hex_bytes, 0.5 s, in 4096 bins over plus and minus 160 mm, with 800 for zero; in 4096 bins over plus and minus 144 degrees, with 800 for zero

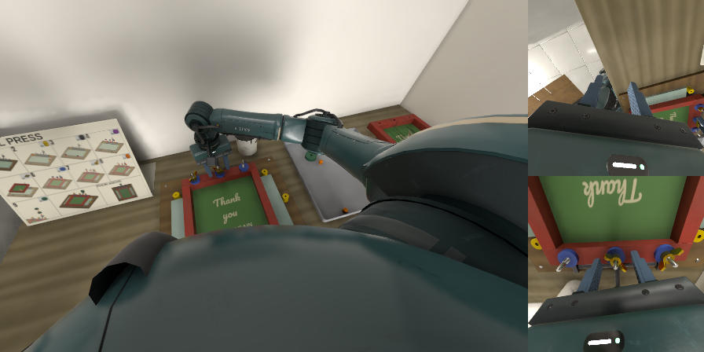R -157 472 384, 1 100 1, -88 1 -48, 52. L -449 328 -7, 0 100 -1, 24 1 97, 45. Base. Head -31 53. Camera 1365, 0 80 60, 100 0 0

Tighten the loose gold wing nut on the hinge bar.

8088127F47FB7FC4A387F800800800800800800969800800800800800
